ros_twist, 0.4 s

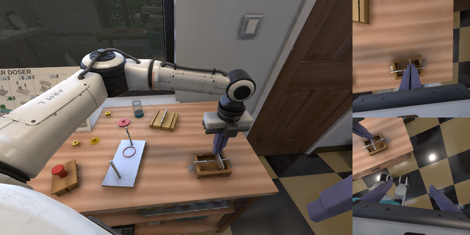R 304 -215 232, 0 0 -100, 0 -100 0, 128. L 477 23 81, 0 0 -100, 50 -87 0, 3. Base. Head 24 41. Camera 147 35 496, 69 31 -66, 41 -91 0

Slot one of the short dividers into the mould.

right_twist: {linear: {x: 0.000, y: 0.000, z: 0.000}, angular: {x: 0.00, y: 0.00, z: 0.00}}
right_gripper: {position: 0.128}
left_twist: {linear: {x: 0.000, y: 0.000, z: -0.014}, angular: {x: 0.00, y: 0.00, z: 0.00}}
left_gripper: {position: 0.000}
cmd_vel: {linear: {x: 0.000, y: 0.000}, angular: {z: 0.000}}
head: {pan: 0.00, tilt: 0.00}
